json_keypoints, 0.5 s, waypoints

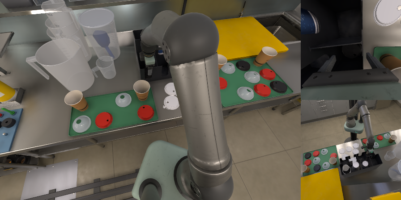R 512 380 113, 18 11 -98, -83 -52 -21, 97. Base. Head 20 60. Camera -5 173 671, 46 17 -87, 35 -94 0
{"arm": {"points": [490.2, 366.5, 229.8, 560.3, 410.6, 125.0, 463.2, 349.8, 100.0]}, "base": [0.0, 0.0, 0.000], "head": [0.355, 1.052]}

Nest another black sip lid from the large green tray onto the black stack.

{"arm": {"points": [440.6, 319.8, 314.1, 510.5, 363.5, 209.0, 416.8, 297.4, 184.7]}, "base": [0.1, 0.0, 0.000]}
